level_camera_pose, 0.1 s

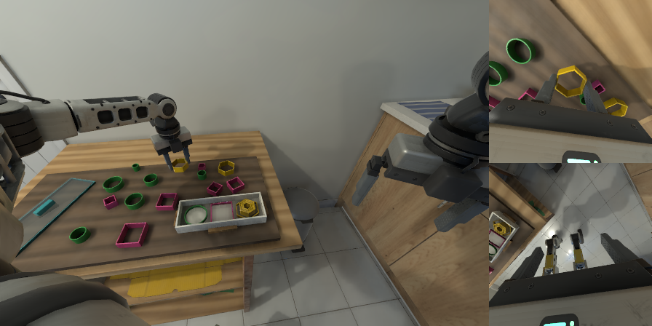R 253 251 174, 0 100 0, 92 0 -40, 110. L -230 418 480, 0 100 0, 81 0 59, 50. Base. Camera 1291, 0 66 75, 100 0 0
R563563293500600500592500460110 L442605370500600500581500559050 B500500500

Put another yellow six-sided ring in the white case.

L452601363500600500586500551045
